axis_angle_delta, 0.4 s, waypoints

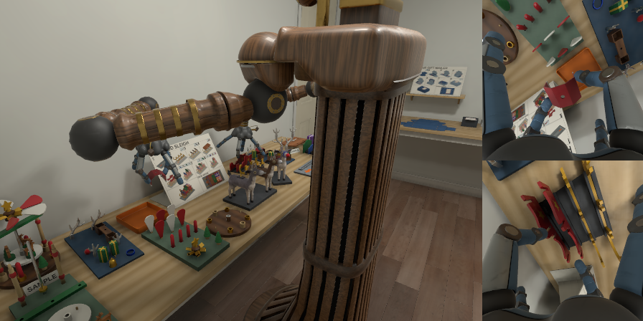R 693 -414 115, 13 1 -99, -43 90 -5, 86, tips 0 -53 179, 146 0 157, 0 52 179, -146 0 157. L 581 288 237, 4 -3 -100, -11 99 -3, 70, tips 0 45 179, 132 0 168, 0 -44 179, -131 0 168. Base. Camera -368 931 711, 58 -74 -35, -79 -61 -2

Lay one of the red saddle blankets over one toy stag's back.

right position: 0.0 0.0 0.0; gripper: 8.7; thumb: 0.0 0.0 0.0; index: 0.0 0.0 0.0; middle: 0.0 0.0 -0.1; ring: 0.0 0.0 0.0
left position: -3.4 -7.3 0.0; rotation: 0.05 -0.04 -1.00 33.0; gripper: 5.5; thumb: 0.0 -0.3 -0.1; index: 0.0 0.0 0.0; middle: 0.0 0.5 -0.1; ring: -0.1 0.0 0.0
base: 0.0 0.0 0.0
